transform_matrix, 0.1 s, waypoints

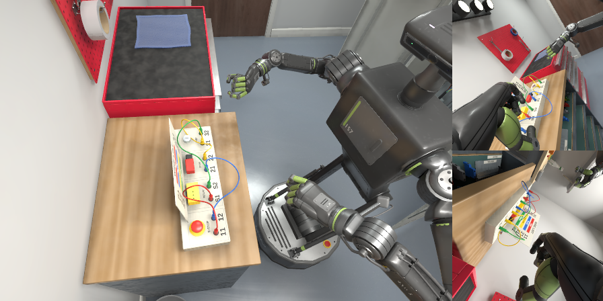R 373 -415 160, 95 -27 -16, 28 96 3, 29, tips 16 16 107, 16 78 107, 6 43 74, -10 40 66, -21 39 59. L 368 97 233, 15 -36 -92, -30 87 -39, 29, tips 16 -16 107, 16 -77 108, 6 -43 74, -10 -40 66, -21 -39 59. Base. Camera 674 269 901, -23 -47 -85, -93 35 6
right matrix: -0.147 0.276 0.950 0.373 0.071 0.961 -0.268 -0.415 -0.986 0.028 -0.161 0.160; gripper: 0.029; thumb: 0.016 0.016 0.107; index: 0.016 0.078 0.107; middle: 0.006 0.043 0.074; ring: -0.010 0.040 0.066; little: -0.021 0.039 0.059
left matrix: -0.941 -0.305 0.149 0.368 -0.339 0.870 -0.359 0.097 -0.020 -0.388 -0.921 0.233; gripper: 0.029; thumb: 0.016 -0.016 0.107; index: 0.016 -0.077 0.108; middle: 0.006 -0.043 0.074; ring: -0.010 -0.040 0.066; little: -0.021 -0.039 0.059
base: 0.000 0.000 0.000

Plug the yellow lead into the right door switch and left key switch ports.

right matrix: -0.156 0.283 0.946 0.374 0.075 0.959 -0.274 -0.414 -0.985 0.028 -0.171 0.158; thumb: 0.015 0.016 0.107; ring: -0.010 0.041 0.066; little: -0.021 0.040 0.059
left matrix: -0.941 -0.300 0.156 0.368 -0.337 0.875 -0.348 0.098 -0.033 -0.380 -0.925 0.232; thumb: 0.015 -0.016 0.107
